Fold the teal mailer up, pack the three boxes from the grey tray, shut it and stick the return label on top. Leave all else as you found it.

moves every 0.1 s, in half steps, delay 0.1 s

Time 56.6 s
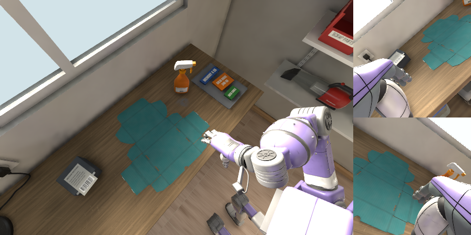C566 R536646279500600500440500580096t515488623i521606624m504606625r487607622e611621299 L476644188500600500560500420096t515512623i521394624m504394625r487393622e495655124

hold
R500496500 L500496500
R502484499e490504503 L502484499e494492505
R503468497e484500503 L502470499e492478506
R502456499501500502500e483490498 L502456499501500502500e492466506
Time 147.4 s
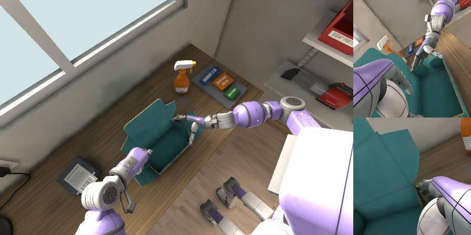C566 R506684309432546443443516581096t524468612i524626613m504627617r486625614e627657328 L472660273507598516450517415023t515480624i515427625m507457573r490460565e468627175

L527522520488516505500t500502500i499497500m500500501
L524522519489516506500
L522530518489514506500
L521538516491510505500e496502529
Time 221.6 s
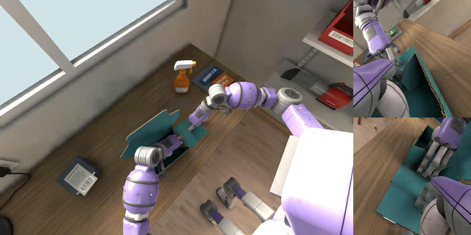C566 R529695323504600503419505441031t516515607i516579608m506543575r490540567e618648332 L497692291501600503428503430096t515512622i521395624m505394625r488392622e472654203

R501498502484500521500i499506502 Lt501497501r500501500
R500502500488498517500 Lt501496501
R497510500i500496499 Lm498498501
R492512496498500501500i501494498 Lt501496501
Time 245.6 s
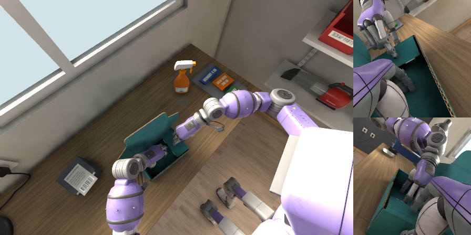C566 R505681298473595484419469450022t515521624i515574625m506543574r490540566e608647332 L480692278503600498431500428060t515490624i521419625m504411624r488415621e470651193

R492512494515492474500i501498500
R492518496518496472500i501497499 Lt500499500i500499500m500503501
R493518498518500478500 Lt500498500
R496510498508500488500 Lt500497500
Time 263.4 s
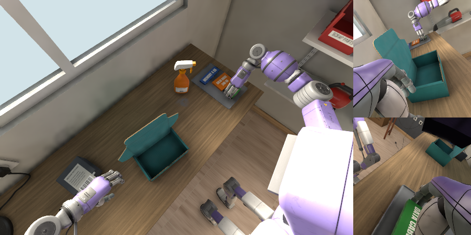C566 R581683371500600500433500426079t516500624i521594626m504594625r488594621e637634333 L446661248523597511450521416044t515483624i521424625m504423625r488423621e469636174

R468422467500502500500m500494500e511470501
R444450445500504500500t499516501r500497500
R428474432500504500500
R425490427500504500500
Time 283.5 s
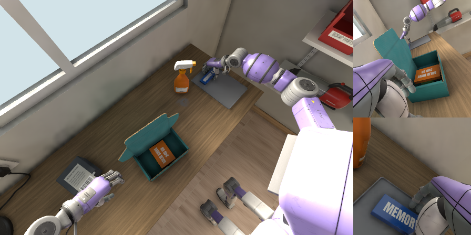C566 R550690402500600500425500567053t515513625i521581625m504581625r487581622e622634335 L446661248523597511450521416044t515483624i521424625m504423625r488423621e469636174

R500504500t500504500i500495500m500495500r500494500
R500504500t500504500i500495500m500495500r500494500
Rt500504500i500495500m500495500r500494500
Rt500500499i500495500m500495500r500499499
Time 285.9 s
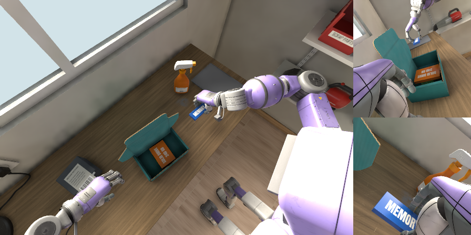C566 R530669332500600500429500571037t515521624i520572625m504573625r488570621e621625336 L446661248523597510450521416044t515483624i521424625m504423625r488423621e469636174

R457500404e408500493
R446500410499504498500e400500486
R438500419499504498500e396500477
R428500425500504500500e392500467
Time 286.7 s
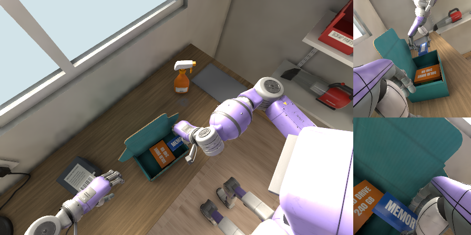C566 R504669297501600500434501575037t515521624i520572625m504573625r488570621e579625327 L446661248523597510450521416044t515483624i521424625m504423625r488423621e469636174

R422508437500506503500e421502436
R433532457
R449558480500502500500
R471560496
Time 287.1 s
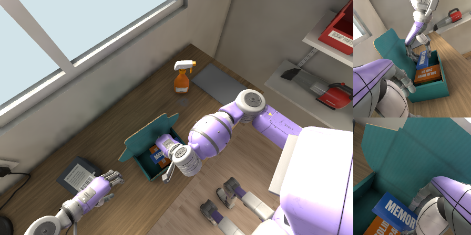C566 R486674284500600500437500578037t515521624i520572625m504573625r488570621e560628312 L446661248523597511450521416044t515483624i521424625m504423625r488423621e469636174

R488544505
R498532504
R501528502
R501516502
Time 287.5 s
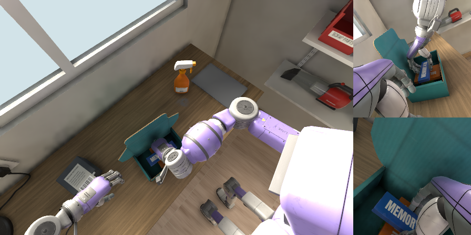C566 R484683284500600500437500578037t515521624i520572625m504573625r488570621e560633311 L446661248523597511450521416044t515483624i521424625m504423625r488423621e469636174

hold
Ri501492499r499501501
hold
R500504500t500510498i500494499m500497499
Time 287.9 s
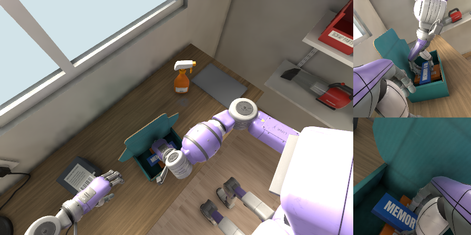C566 R484684284500600500437500578037t516521624i521572625m504573625r488569621e560633311 L446661248523597511450521416044t515483624i521424625m504423625r488423621e469636174

Rt500503500i499498500m500499500r500499500
Rt500499500i499501500m500501500r501499499
Rt500499500i500502500m500502500r501500499
Rt500499500i500502500m500502500r501501500
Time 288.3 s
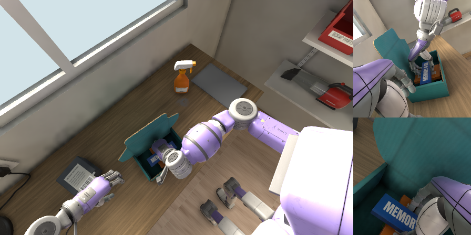C566 R484684284500600500437500578040t516518625i521573626m504573625r488571621e560633311 L446661248523597511450521416044t515483624i521424625m504423625r488423621e469636174

Rt500499500i500503500m500503500r500502500
Rt500496500i500504500m500505500r500507500
Rt499496500r500509500
Ri500502500r500506501
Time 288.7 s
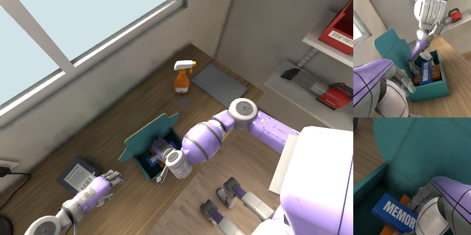C566 R484685284500600500437500578047t516516625i521577626m504578625r488576621e560633311 L446661248523597511450521416044t515483624i521424625m504423625r488423621e469636174

Rt499499500
R500498500i500501500
R500488500
R500474500e496480501
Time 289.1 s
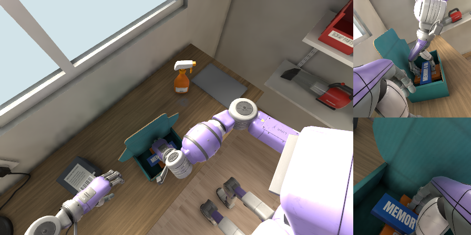C566 R484684284500600500437500578050t515514625i521579625m504579625r488580622e560633311 L446661248523597511450521416044t515483624i521424625m504423625r488423621e469636174

R500460500e497472503
R500452500
R500466500
hold
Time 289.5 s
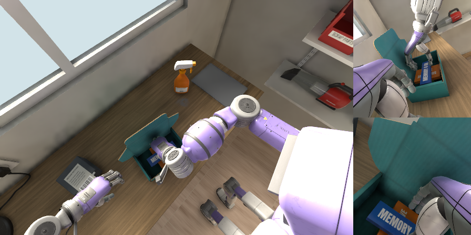C566 R484675284500600500437500578050t515514625i521579625m504579625r488580622e560628311 L446661248523597511450521416044t515483624i521424625m504423625r488423621e469636174

hold
hold
R514490499501486504500t500502500i500499500r500497500 L491506518510504497500
R530482499500470510500t500506500i500497500m500499500 L484512537519508495500
R534480506500464513500t500502500i500498500m500498500 L480514545523512494500
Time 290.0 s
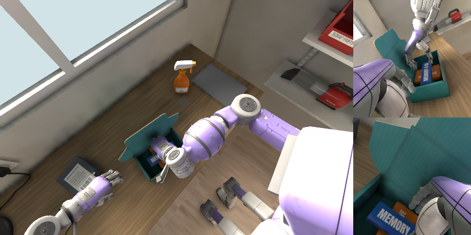C566 R486674284498600500432498573049t515515625i521578625m504579625r488579622e564627316 L445662250525596515449526418044t515483624i521424625m504423625r488423621e469638178

R532484510499464511500t500503500i500498500 L479512543523512494500
R528486515499464511500t500500499m500498500e561494546 L476512540523510494500
R527488520499464511500t500500499 L479512538522510495500
R525490524499464511500t500499500 L489508525513506497500
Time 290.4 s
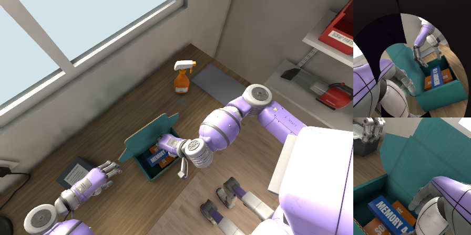C566 R492670286489599499415491552043t515518624i521576626m504577625r488577622e577627326 L440664260531590529444542428044t515483624i521424625m504423625r488423621e467642192

R525494524499464511500 L496502508504502499500
R526494522500462513500
R526496522499462511500
R526500522499464511500
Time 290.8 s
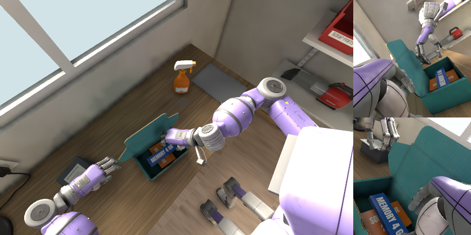C566 R497669291481598495405483527044t515517624i521576626m504576625r488577622e593629332 L439665262533589532443546431044t515483624i521424625m504423625r488423621e467642194

R528502521499464511500
R528504518499464511500e564496515
R530506517499464511500
R530506517499464511500
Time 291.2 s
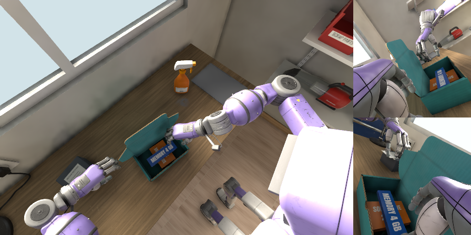C566 R502669294476596489403476504044t515517624i521576626m504576625r488577622e604629335 L439665262533589532443546431044t515483624i521424625m504423625r488423621e467642194

R528508515499464511500
R528510515500462513500
R526514515502462512500
R522516518502464512500
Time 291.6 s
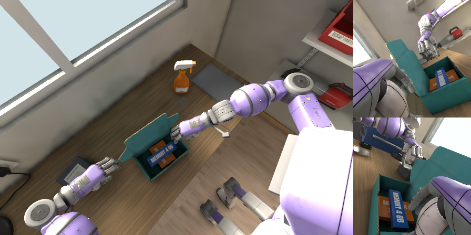C566 R508671297471594482408468478044t515517624i521576626m504576625r488577622e614628336 L439665262533589532443546431044t515483624i521424625m504423625r488423621e467642194

R517518520499464511500
R511522522499462511500
R506524523500464513500
R504522515501478507500
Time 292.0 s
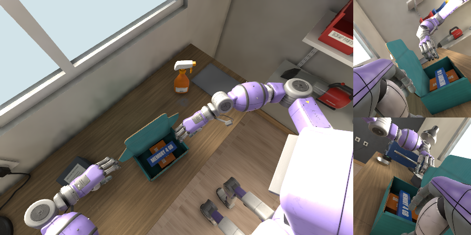C566 R512674301469592474420460455044t515517624i521576626m504576625r488577622e618637335 L439665262533589532443545431044t515483624i521424625m504423625r488423621e467642194

R501522504
R500520500
R500520500
R500514500
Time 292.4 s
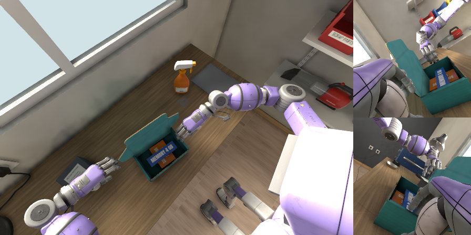C566 R513679303469591471426458447044t515517624i521576626m504576625r488577622e617643334 L439665262533589532443545431044t515483624i521424625m504423625r488423621e467642194

hold
Rm500498501
hold
R500510500500500497500m500497501 L500502503
L509502514
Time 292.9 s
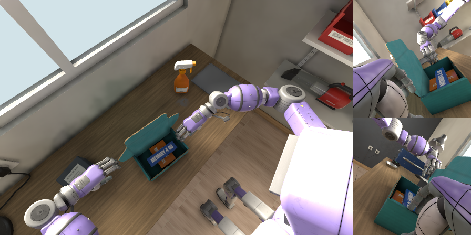C566 R513679303468590471427457447045t515517624i521576626m504578624r488577622e617644333 L440665262533589532443545431044t515483624i521424625m504423625r488423621e467642194

Rm500497502 L517500520
L520500512500504500500
L519500498500506500500
Rm500497501 L521500491500508500500e500498482
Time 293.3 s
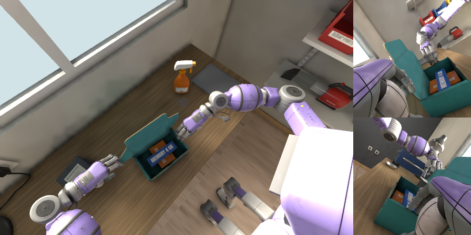C566 R513679303467590471427456447045t515517624i521576626m504577625r488577622e617644333 L443665265533589531443545432044t515483624i521424625m504423625r488423621e468643193

L524500491500510500500
Rm500497501 L527500496500512500500
L531502500500512500500
L535500505500508500500m501499501
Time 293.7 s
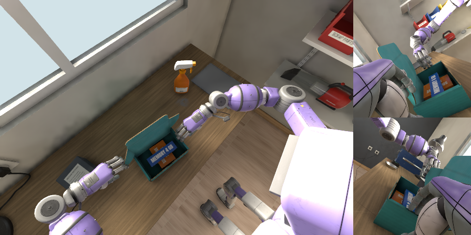C566 R512679303467590471427456447045t515517624i521576626m504577626r488577622e617644333 L448665263535589529438545436044t515483624i521424625m504424625r488423621e468643190

Rm499497500 L536500509
L533500514
Rm499497500 L528508515502502496500m500497500
L518536509511504488500
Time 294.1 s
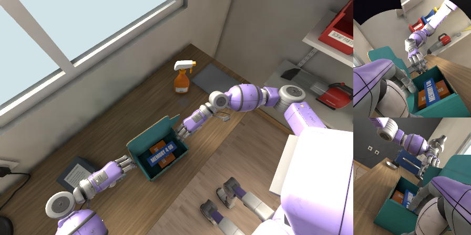C566 R513679303467590471427456447044t515517624i521576626m504577625r488577622e617644333 L455665264536589528436545438043t515483624i521424625m504426625r488423621e469645187

L506564501519504479500m500496500
L500568497519502479500
L500556500514502486500
Rm500496501 L498540501509500492500m500498501e505516509
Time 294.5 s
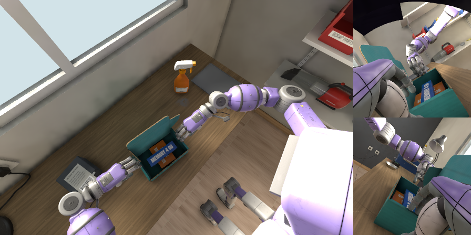C566 R512679303467590471427456447044t515517624i521576626m504577625r488577622e617644333 L458675265547581536441559445044t515483624i521424625m504423625r488423621e471652188

L498532501505500493500m500499501
L498528501
L500524503
Rm500496500 L500518500m500501500
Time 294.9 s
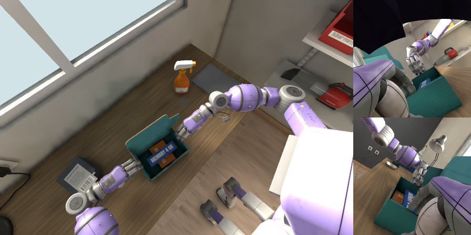C566 R513679303467590471427456447044t515517624i521576626m504577626r488577622e617644333 L458682265551576540444565449046t515483624i521423625m504420626r488423621e472656190

L501516502m500503500
Li500503500m500504499
Lm500505499
R500510500 Li500504500m500506499r500502500
R500498500m501496500 Li500505501m499507500
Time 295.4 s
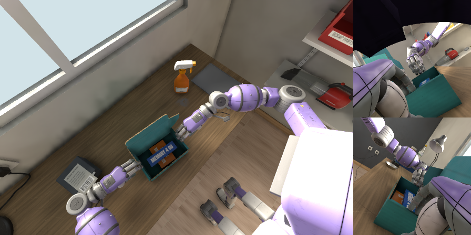C566 R513679303467590471427456447044t515517624i521576626m504577625r488577622e617644333 L458682265551575541444566449048t515483624i521421625m504420625r488422621e472656190

R504484505
R521470532500506500500e528476506 Li500505500m499508500r499502500
R538462559498514501500m500502500e553472505 Li500506499m500508499
R537462579498516501500e551478502 Lm500509499
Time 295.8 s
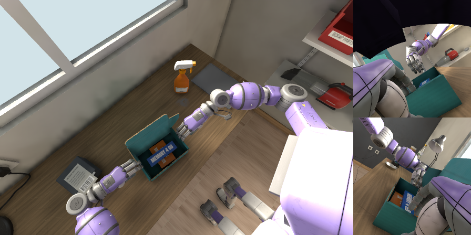C566 R516675307467590472425457450043t515517624i521576626m505573626r488577622e623640334 L458682265552575541444566450047t515483624i521422626m504421626r487423621e472656190

R519462586498516501500m499503500e527484501 Lr500502501
R484464578498516501500e494490502 Li500505500m500509499r500501501
R458468563498516501500e468486505 Lm500509498
R464482535498510501500
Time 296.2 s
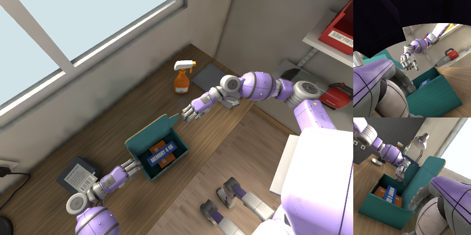C566 R518667322463589475421455458044t515517624i521576626m504576626r488577622e626638334 L458682265552575542444566450045t515483624i521423625m504422626r487424622e472656190

R485494513
Li500505499m500509498
R498500501
R497502500 Li500505499m500510498r501500500
